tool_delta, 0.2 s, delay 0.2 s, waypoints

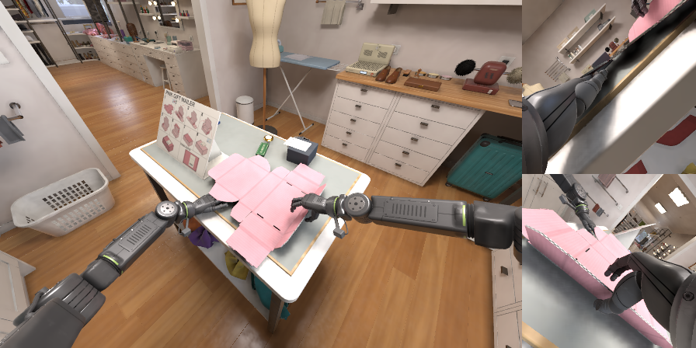R 136 545 386, -28 94 19, -77 -34 53, 44, tips 13 11 104, 20 68 105, 5 68 105, -9 35 54, -18 33 48. L -172 626 457, 37 88 29, -69 47 -55, 25, tips 46 -87 62, 22 -120 82, 4 -129 85, -15 -121 82, -34 -104 70. Base. Head 0 43. Camera 1402, 0 68 73, 100 0 0

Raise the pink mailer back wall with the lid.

R500500501499500500501t500500500i500500499m501500500r500499500l501500500 L499500500499500500500i501500500m500501500r500499499l500500501 B500499500
